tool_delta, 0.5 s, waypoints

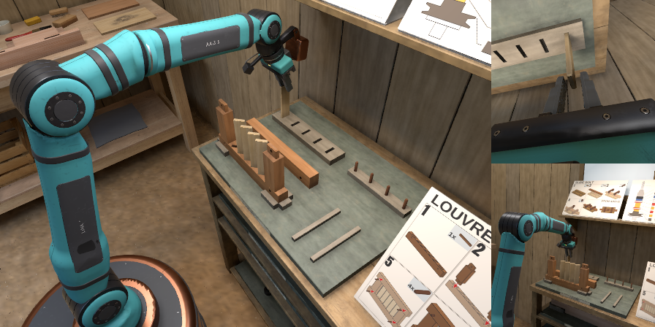R 72 608 968, 29 94 19, -54 0 84, 24. Base. Camera 771, -6 70 72, 100 9 0

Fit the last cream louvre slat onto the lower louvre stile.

R503500506500500501476 B500500500
